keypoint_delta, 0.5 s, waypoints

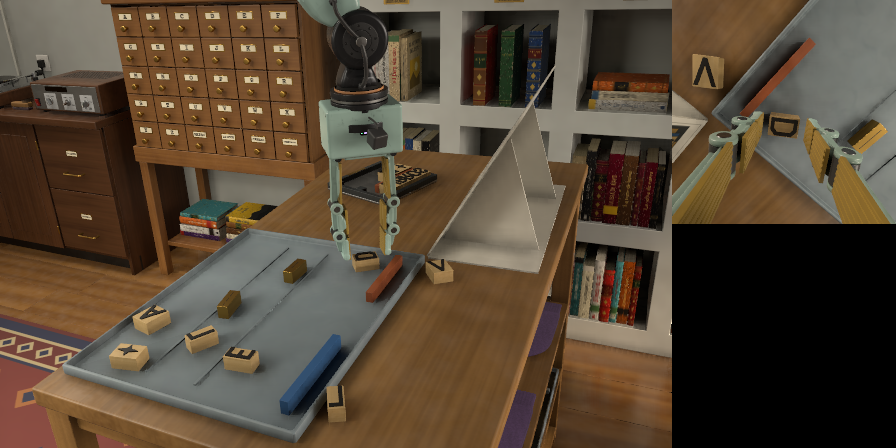R 22 475 989, 0 100 0, -98 0 -18, 57. Camera 533, -2 41 91, 100 6 0

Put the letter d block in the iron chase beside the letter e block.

R500513500482499496520500503
